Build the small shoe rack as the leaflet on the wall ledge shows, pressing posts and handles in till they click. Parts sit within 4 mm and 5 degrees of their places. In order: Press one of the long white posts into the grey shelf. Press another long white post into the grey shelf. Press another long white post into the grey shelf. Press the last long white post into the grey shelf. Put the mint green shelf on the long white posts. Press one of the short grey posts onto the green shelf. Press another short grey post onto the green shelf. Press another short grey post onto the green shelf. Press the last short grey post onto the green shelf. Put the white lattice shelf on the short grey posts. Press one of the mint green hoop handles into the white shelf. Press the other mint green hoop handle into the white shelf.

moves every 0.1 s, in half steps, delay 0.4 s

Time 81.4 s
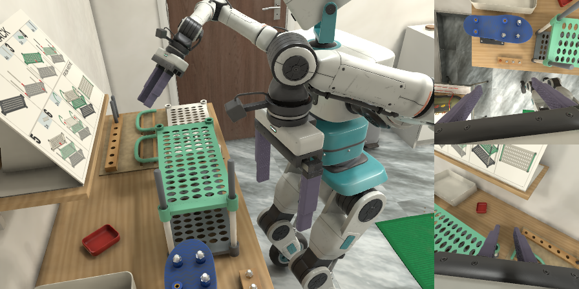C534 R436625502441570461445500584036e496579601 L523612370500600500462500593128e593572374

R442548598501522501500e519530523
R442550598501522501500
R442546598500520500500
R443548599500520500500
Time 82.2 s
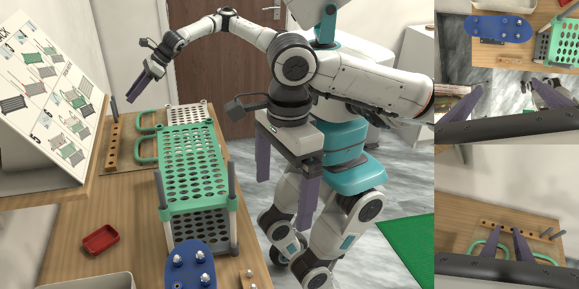C534 R411644548432571482475501597032e506596617 L523613370500600500462500593128e593572374

R451542584501518501500
R464530563500514500500
R477518539500510500500
R488508520
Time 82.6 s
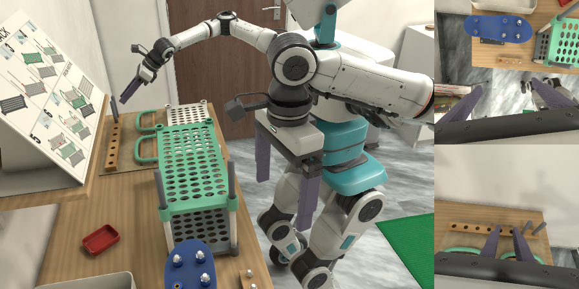C534 R398655569430571493490501600032e507599617 L523613370500600500462500593128e593572374

hold
hold
hold
hold
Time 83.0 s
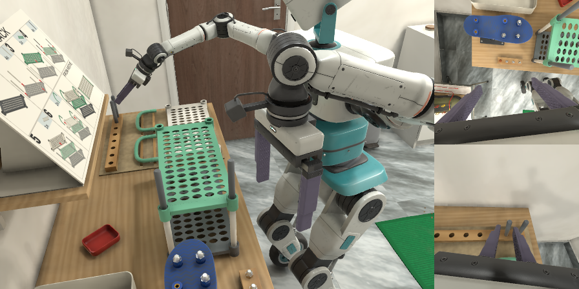C534 R390662584429571500501500600032e504600615 L523613370500600500462500593128e593572374

hold
R500500497
hold
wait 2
R482518501
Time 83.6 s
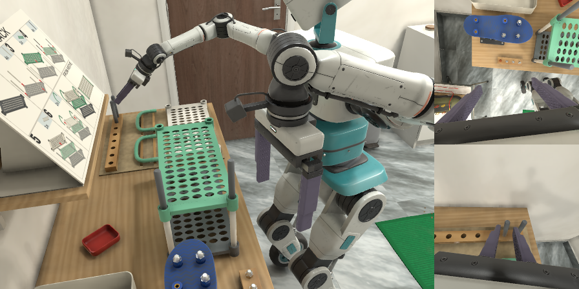C534 R389662585429571501502500600032e504600615 L523613370500600500462500593128e593572374

R462536501
R455544502
R458542502
R466536502
R475526502
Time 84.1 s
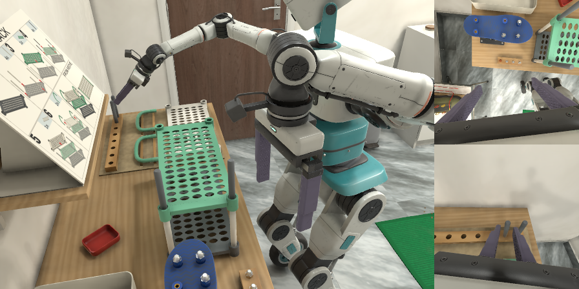C534 R388664584429571501502500600032e502600614 L523612370500600500462500593128e593572374

R484512501
hold
R500500500
R501500501500500500468
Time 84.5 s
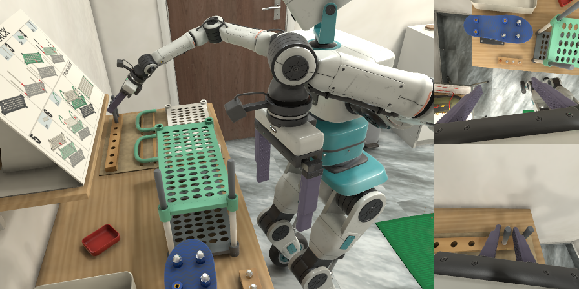C534 R380672585430571501502500600032e494602606 L523613370500600500462500593128e593572374

hold
hold
hold
hold
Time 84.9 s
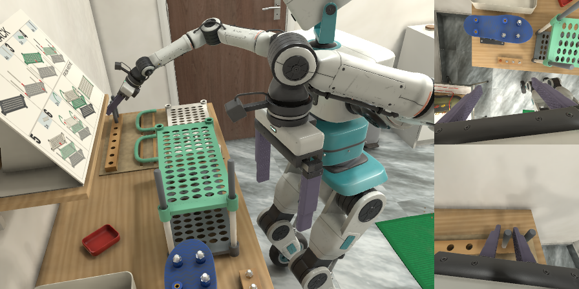C534 R377675585429571501502500600032e493602604 L523613370500600500462500593128e593572374

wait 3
R500472500
R501444499
R509426489500496500500
R517420478500492500500
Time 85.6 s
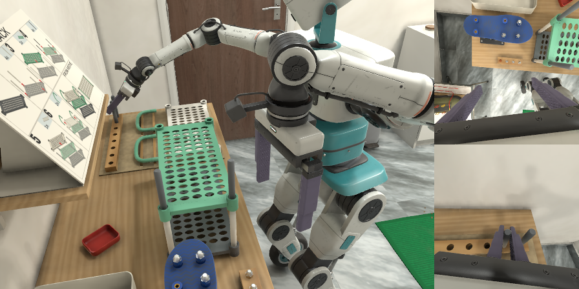C534 R377675585429571501502500600015e493602604 L523613370500600500462500593128e593572374

R538426453500478500500
R556432429500466500500
R566436419500462500500
R568436415500460500500
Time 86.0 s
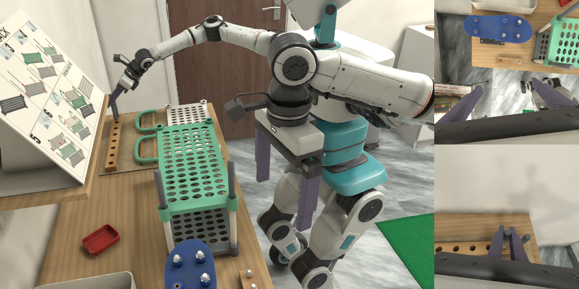C534 R378664584429571500500500600015e495600607 L523613370500600500462500593128e593572374

R569438413499460499500
R571438412500460497500
R571438415500460497500
R571438415499460499500
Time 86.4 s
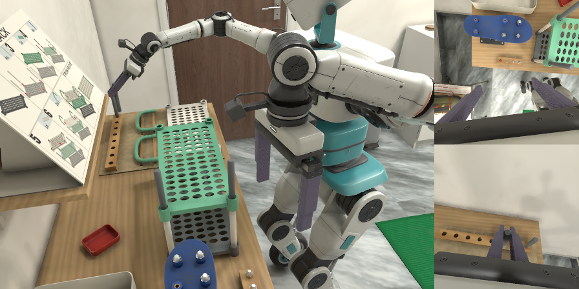C534 R389649571430570485479500598015e503598614 L523613370500600500462500593128e593572374

R574442415499460499500e504486501
R578444416500460500500e501482499
R585448418500458500500
R590456421499458499500
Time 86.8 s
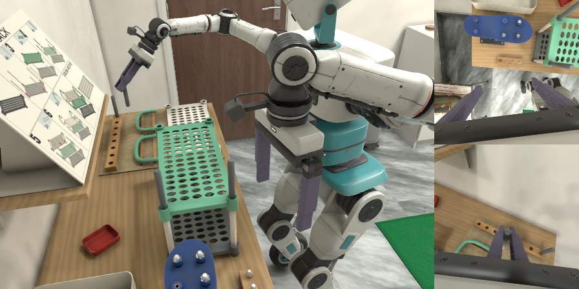C534 R404634552438571466451500587015e507598617 L523613370500600500462500593128e593572374

R597466425499458499500
R603474431499458499500
R607482435499460499500
R610488438499460499500
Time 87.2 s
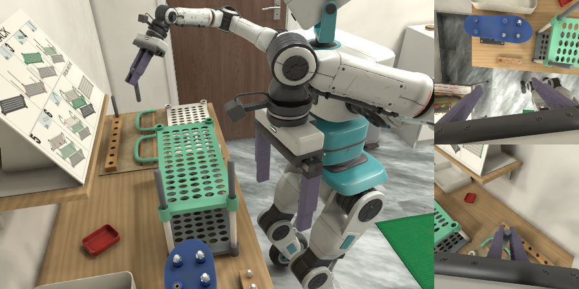C534 R419623536449571451430499571015e508595617 L523613370500600500462500593128e593572374

R613492441501460499500e500492500
R614496443500460497500e497490497
R611498445499460499500e494486491
R604504449499462499500e490490490
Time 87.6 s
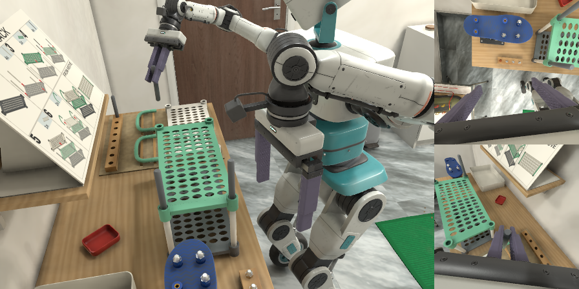C534 R444616518469570436410499543015e508594618 L523613370500600500462500593128e593572374

R584514460499474499500
R563526470499488499500
R546532478
R534536484
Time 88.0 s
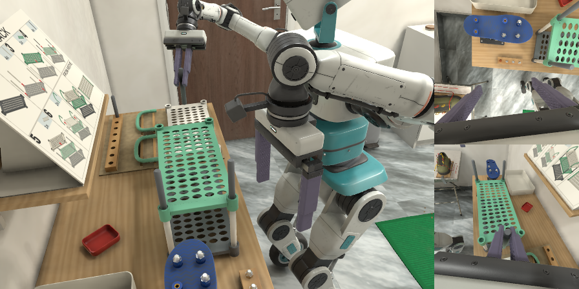C534 R469614506490571430401500514015e507592617 L523613370500600500462500593128e593572374

R519524490
hold
hold
hold
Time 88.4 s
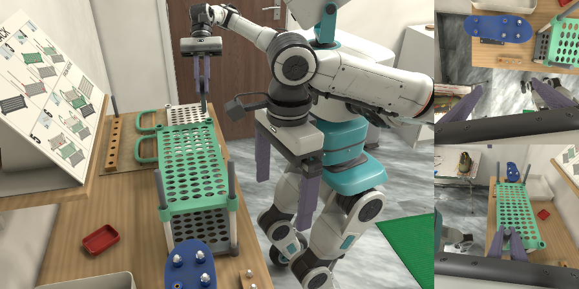C534 R485619499498570429400500502015e506592616 L523613370500600500462500593128e593572374

hold
hold
R499500501
hold
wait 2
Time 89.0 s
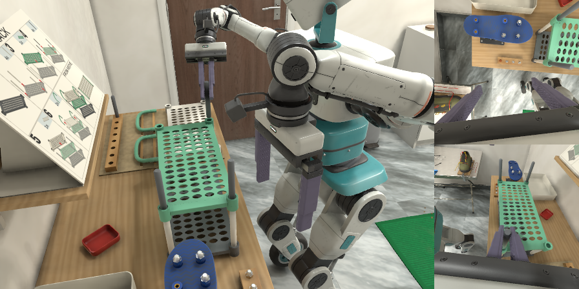C534 R487622498499570429400500502015e506593616 L523613370500600500462500593128e593572374

R500512500
R500524503
R500528503
R501528501
R500528500
R500526500
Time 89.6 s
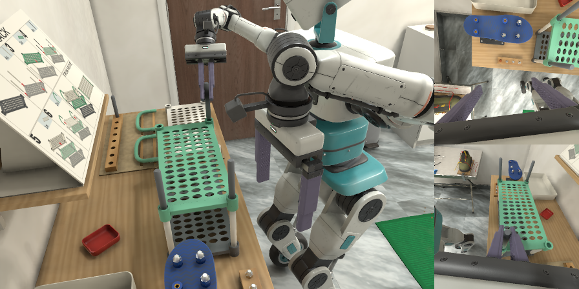C534 R487624498499570429400500502015e507593616 L523613370500600500462500593128e593572374

R500530500
R500536500
R500536500504498499500
hold
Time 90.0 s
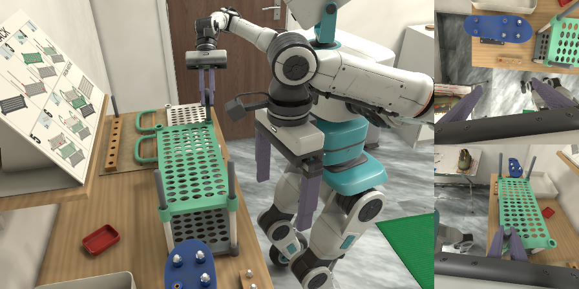C534 R487629498498570428400500502015e507596617 L523612370500600500462500593128e593572374

hold
R500518500
R500504500503500497521
R500500500501500499500
hold
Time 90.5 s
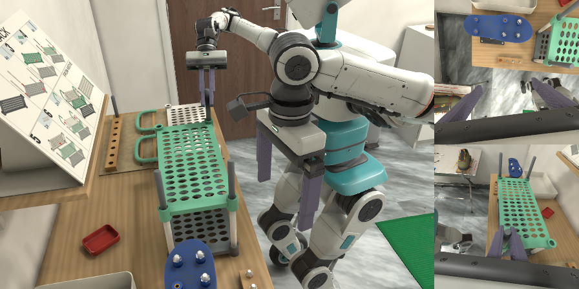C534 R487629498498570428400499502015e507596618 L524613370500600500462500593128e594572374

hold
hold
hold
hold
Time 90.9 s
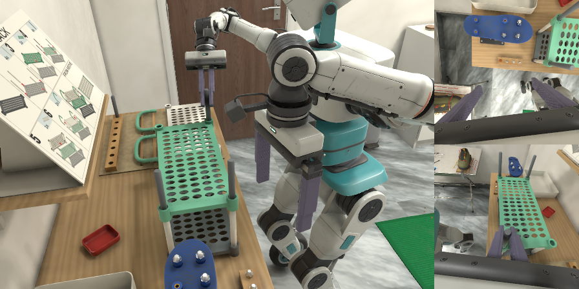C534 R487629498499570429400500502015e507596617 L523613370500600500462500593128e593572374

hold
R500480525
R499462554
R490450576500502500500
R473450582500506500500
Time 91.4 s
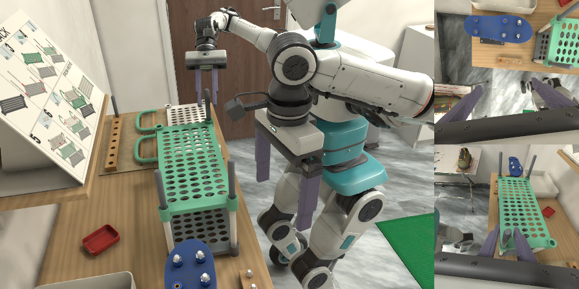C534 R487629498499571429400500502036e507596617 L523612370500600500462500593128e593572374

R431474567500522500500
R390502545501538499500
R371518536501546499500
R368524536501548501496
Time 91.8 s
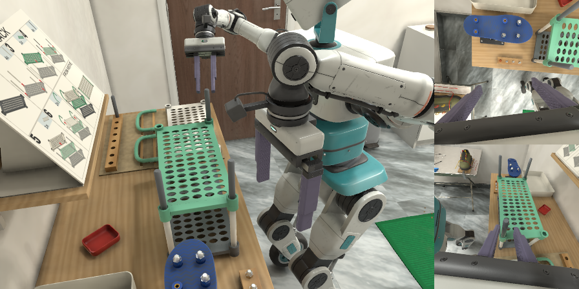C534 R485620511497570429400500503036e514599622 L523612370500600500462500593128e593572374

R373532545501548501500
R379536556500548500500
R386542569500550500500
R395546579501550501500
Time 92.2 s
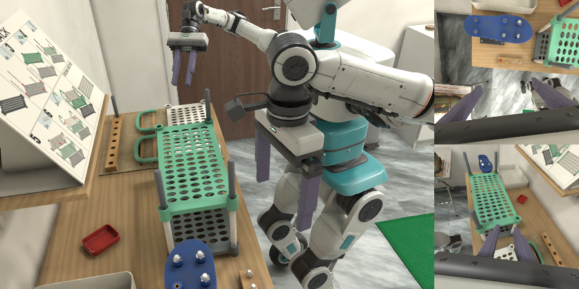C534 R461621521479571433405501531036e516601624 L523613370500600500462500593128e593572374

R408550589500550503500
R415552596500548503500
R419554600501546501500
R422556601501546501500
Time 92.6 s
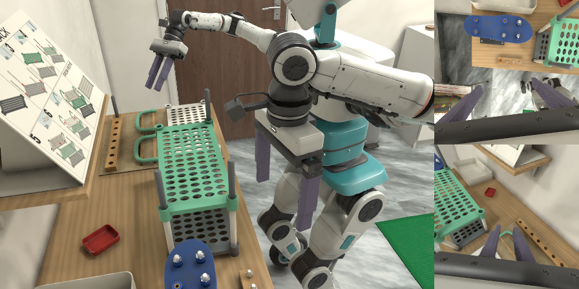C534 R436629534457571445422501562032e515602623 L523613370500600500462500593128e593572374

R423554602501548501500
R425554601501548501500
R425554601500546500500e476490487 Le500500500
R426554599500546500500e469486483
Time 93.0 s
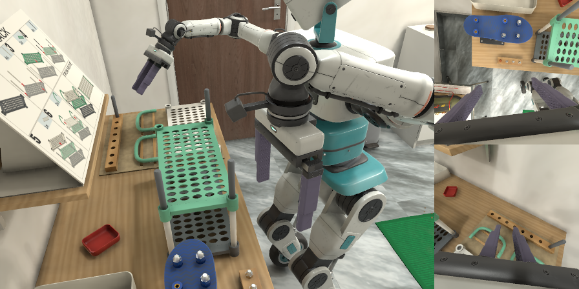C534 R417640555440571463448500586032e517604624 L523612370500600500462500593128e593572374

R428548598501544501500e464488477
R438550591501540501500e459490472
R451536570501532501500
R467522543501522501500
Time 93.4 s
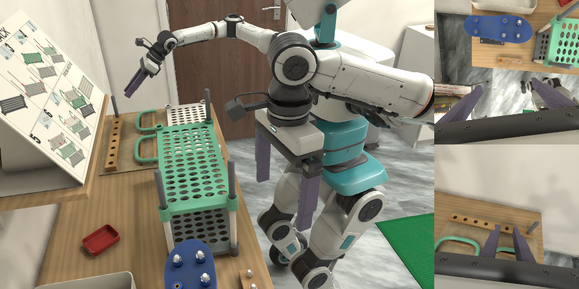C534 R401652578431571486481501598032e514604623 L523612370500600500462500593128e593572374

R484510521
hold
R500500500
hold
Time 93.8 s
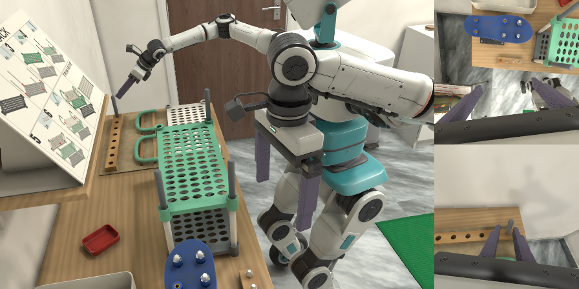C534 R389661595430571505508500600032e506602617 L523613370500600500462500593128e593572374

hold
hold
R482518501
R462538504
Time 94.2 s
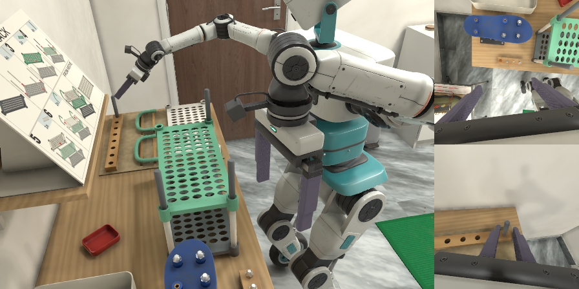C534 R387662596430571507510500599032e505601616 L523613370500600500462500593128e593572374

R455546505500502500500
R457544505
R466536502
R475526502
R486512503
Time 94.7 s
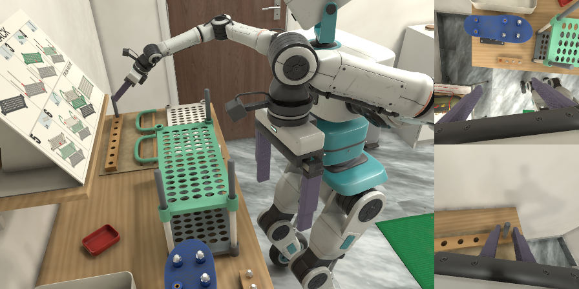C534 R383666597430571507510500600032e501602613 L523612370500600500462500593128e593572374

hold
hold
R500500500500500500468
hold
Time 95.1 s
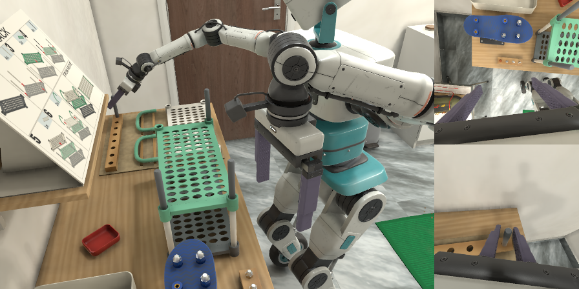C534 R376674598430571508511500599032e493604605 L523613370500600500462500593128e593572374

hold
hold
hold
hold
hold
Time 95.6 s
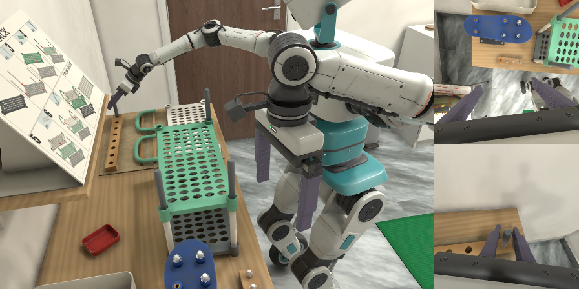C534 R375675598430571508511500599032e493604605 L523613370500600500462500593128e593572374

hold
R500470500
R501438496500498500500
R512420483500496500500
R525418468500492500500
R541424441500484500500
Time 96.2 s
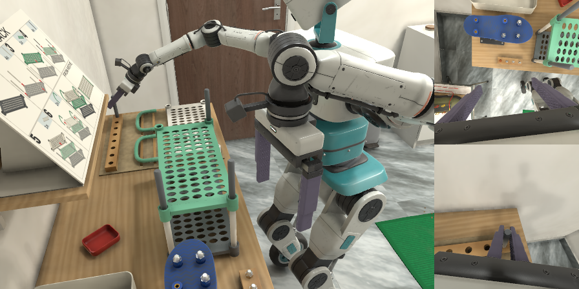C534 R375675598430571508511500599015e493604605 L523613370500600500462500593128e593572374

R558434416500476500500
R567440405500474500500e533490529
R568442404499474499500e531488523
R568442404499474499500
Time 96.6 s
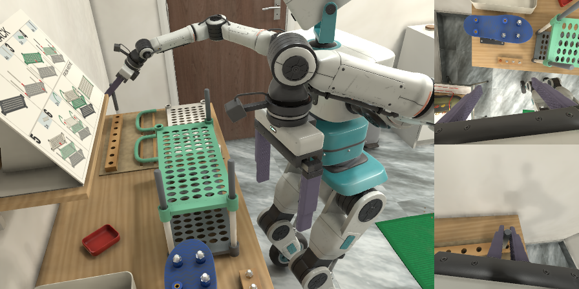C534 R379657592429570504506500600015e497600609 L523613370500600500462500593128e593572374

R568442404500472497500
R567442402500472497500
R567442402499472499500
R568442401499472499500
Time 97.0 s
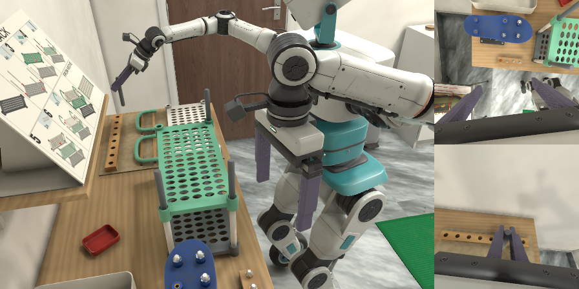C534 R393643572429570491487500599015e505598616 L523613370500600500462500593128e593572374

R571442401499472499500
R568446398499472499500e489470486
R568454395500472500500
R565460392500472500500
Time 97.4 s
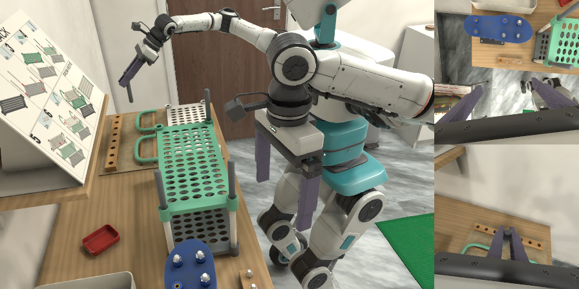C534 R408630551433570477467500594015e507597617 L523613370500600500462500593128e593572374

R563470389500474497500
R560482386499474499500
R557494389500474500500e470466457
R547508407500482500500
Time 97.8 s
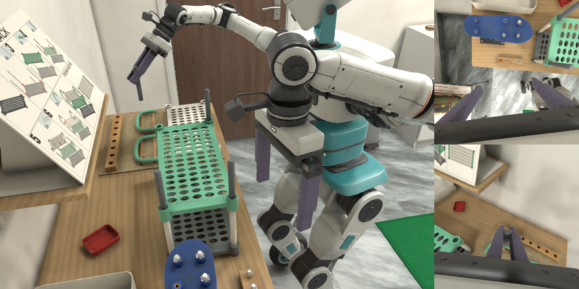C534 R424618528439570463448499585015e505591615 L523613370500600500462500593128e593572374

R537522428497490500500
R526534450
R518538464
R509524480
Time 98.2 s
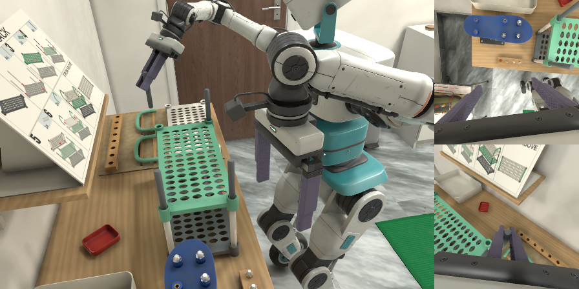C534 R437615504448571453433499574015e498584606 L523612370500600500462500593128e593572374

R503508494
hold
hold
hold
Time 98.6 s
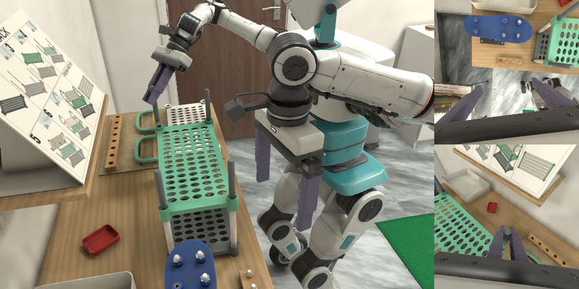C534 R442622493449571451431500572015e494582600 L523613370500600500462500593128e593572374

hold
R499512501
R499524501
R500532500
R500532500
